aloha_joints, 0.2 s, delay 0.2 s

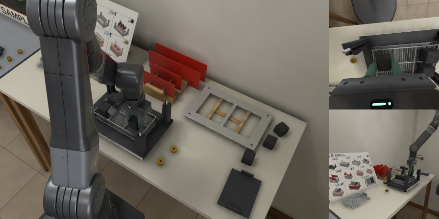R joints -24 31 114 0 35 24, 404 85 102, 0 0 -100, -1 100 0, 37. Torso joints 533. Base. Camera -95 -343 984, 53 33 -78, 55 -84 2
[-0.427, 0.537, 1.983, 0.001, 0.616, 0.421, 0.34, 0.533, 0.000, 0.000, 0.000]

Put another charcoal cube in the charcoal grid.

[-0.427, 0.546, 1.986, 0.001, 0.604, 0.422, 0.25, 0.533, 0.000, 0.000, 0.000]
